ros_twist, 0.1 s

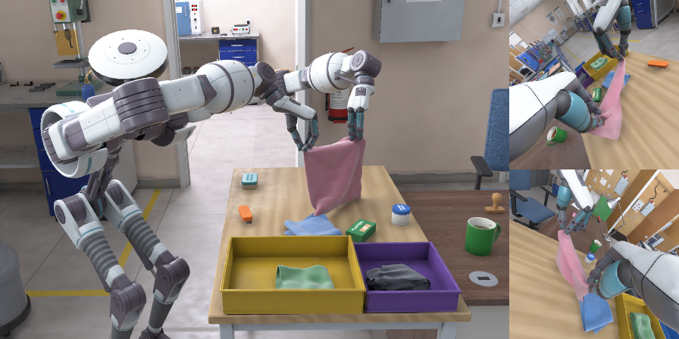R 646 291 243, 8 4 -100, 88 46 8, 0, tips 21 50 153, 31 64 155, 6 63 154. L 713 494 234, 3 -6 -100, -46 88 -7, 1, tips 23 -41 155, 31 -62 155, 6 -62 153. Base. Camera 1523 -931 757, -62 69 -37, 75 66 -3

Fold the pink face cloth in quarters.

right_twist: {linear: {x: -0.068, y: 0.025, z: -0.053}, angular: {x: 0.00, y: 0.00, z: 0.00}}
right_gripper: {position: 0.000}
right_thumb: {thumb_x: 0.000, thumb_y: 0.000, thumb_z: 0.000}
right_index: {index_x: 0.000, index_y: 0.000, index_z: 0.000}
right_middle: {middle_x: 0.000, middle_y: 0.000, middle_z: 0.000}
left_twist: {linear: {x: -0.060, y: 0.015, z: -0.050}, angular: {x: 0.00, y: 0.00, z: 0.00}}
left_gripper: {position: 0.000}
left_thumb: {thumb_x: 0.000, thumb_y: 0.000, thumb_z: 0.000}
left_index: {index_x: 0.000, index_y: 0.000, index_z: 0.000}
left_middle: {middle_x: 0.000, middle_y: 0.000, middle_z: 0.000}
cmd_vel: {linear: {x: 0.000, y: 0.000}, angular: {z: 0.00}}
